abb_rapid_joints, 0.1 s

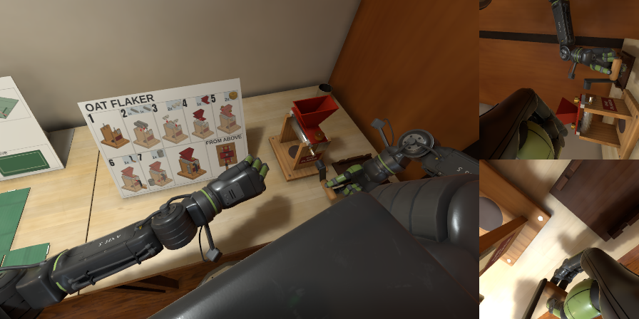R joints 113 131 -133 113 -78 74 -95, 191 -390 882, 24 92 -32, -7 -31 -95, 16, tips 15 30 124, 23 61 125, 6 61 125, -10 42 56, -22 41 51. L joints 46 19 -89 121 -8 -22 9, 288 -198 990, 56 -68 -48, 44 73 -52, 0, tips 21 -44 80, 18 -46 124, 6 -44 74, -10 -40 66, -23 -39 60. Torso joints 463. Base. Head -29 56. Camera 81 -37 1420, 49 -27 -83, -49 -87 0
T_ROB_R: MoveAbsJ [113.3,130.8,-132.7,112.7,-78.3,73.7,-95.0], vmax, fine, tool0;
T_ROB_R: g_MoveTo 16.3;
T_ROB_R: Set_thumb [15.3,30.0,124.2];
T_ROB_R: Set_index [23.4,61.2,125.4];
T_ROB_R: Set_middle [6.0,61.4,124.6];
T_ROB_R: Set_ring [-10.4,42.0,56.1];
T_ROB_R: Set_little [-21.8,41.4,51.4];
T_ROB_L: MoveAbsJ [46.0,19.1,-88.7,120.6,-8.1,-22.0,9.5], vmax, fine, tool0;
T_ROB_L: g_MoveTo 0.0;
T_ROB_L: Set_thumb [20.8,-43.9,80.3];
T_ROB_L: Set_index [17.7,-46.1,124.0];
T_ROB_L: Set_middle [5.7,-43.9,73.9];
T_ROB_L: Set_ring [-9.7,-40.1,66.2];
T_ROB_L: Set_little [-22.7,-38.7,60.1];
Set_torso [463.4];
Set_base [0.0,0.0,0.0];
Set_head [-29.0,56.1];

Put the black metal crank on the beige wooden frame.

T_ROB_R: MoveAbsJ [116.2,128.2,-136.8,109.4,-78.0,71.7,-95.8], vmax, fine, tool0;
T_ROB_R: g_MoveTo 1.8;
T_ROB_R: Set_thumb [18.1,52.0,116.6];
T_ROB_R: Set_index [21.7,49.4,121.3];
T_ROB_R: Set_middle [5.5,51.8,120.4];
T_ROB_R: Set_ring [-10.1,41.9,56.3];
T_ROB_R: Set_little [-21.6,41.9,51.0];
T_ROB_L: MoveAbsJ [41.1,13.7,-88.8,113.7,-13.5,-13.7,7.2], vmax, fine, tool0;
T_ROB_L: Set_thumb [20.7,-43.9,80.2];
T_ROB_L: Set_index [17.3,-47.0,124.2];
T_ROB_L: Set_middle [5.7,-43.4,74.6];
T_ROB_L: Set_ring [-9.8,-39.7,66.5];
T_ROB_L: Set_little [-22.6,-38.2,60.8];
Set_torso [462.3];
Set_base [-0.2,0.0,0.0];
